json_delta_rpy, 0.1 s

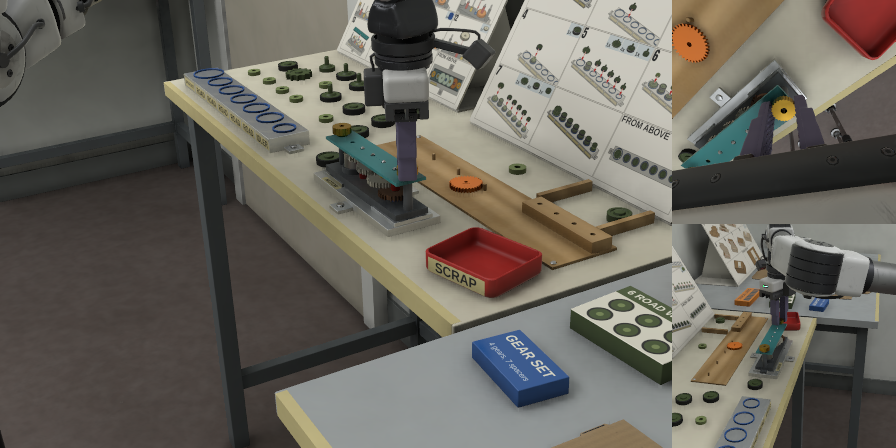R 709 -29 78, 0 0 -100, -18 -98 0, 23. Camera 479 -1052 508, 13 89 -43, 98 -17 -6

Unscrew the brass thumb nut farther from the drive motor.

{"arm": {"position": {"x": -0.1, "y": -0.1, "z": 0.0}, "rotation": {"roll": 0.1, "pitch": -0.1, "yaw": 11.7}, "grip": 0.13}}
